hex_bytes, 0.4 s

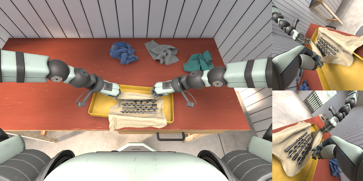R 95 566 270, -21 97 9, -98 -21 2, 0, tips 10 34 105, 19 41 105, 2 42 105, -11 39 102. L -102 557 264, 0 98 17, -100 0 5, 0, tips 11 -34 104, 19 -41 105, 3 -42 106, -11 -38 102. Base. Head 0 62. Camera 1516, 0 88 47, 100 0 0

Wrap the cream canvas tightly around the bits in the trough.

8FD7D785C8057547DEFED80080080080080080080080080080080080091D7EE85C7FD7AC7FEFE4800800800800800800800800800800800800800800800800800
